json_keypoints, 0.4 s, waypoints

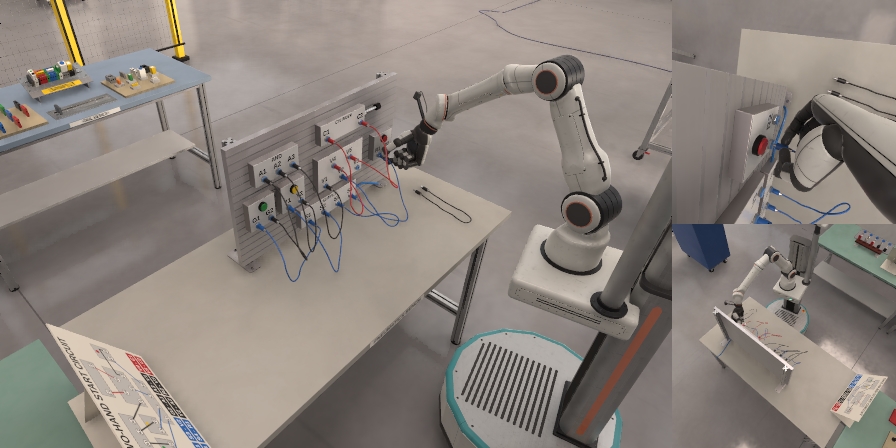R 746 -143 178, 67 61 -42, -6 -52 -85, 0, tips 22 53 154, 26 78 157, 9 64 89, -14 61 79, -31 60 72. Base. Camera 130 1257 1093, 39 -68 -63, -86 -51 1
{"arm": {"points": [665.5, -216.1, 229.1, 746.9, -138.0, 186.9, 745.7, -148.5, 169.9], "thumb": [21.9, 52.6, 153.9], "index": [26.0, 78.4, 156.9], "middle": [9.0, 63.5, 89.1], "ring": [-14.2, 60.8, 79.5], "little": [-31.5, 59.7, 72.4]}, "base": [0.0, 0.0, 0.000]}

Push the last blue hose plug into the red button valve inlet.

{"arm": {"points": [674.7, -218.1, 231.0, 756.3, -140.1, 189.0, 755.1, -150.6, 172.0], "thumb": [27.2, 70.6, 145.0], "index": [30.0, 60.8, 146.0], "middle": [9.0, 63.5, 89.0], "ring": [-14.3, 60.9, 79.0], "little": [-30.4, 59.4, 72.3]}, "base": [0.1, 0.0, 0.000]}
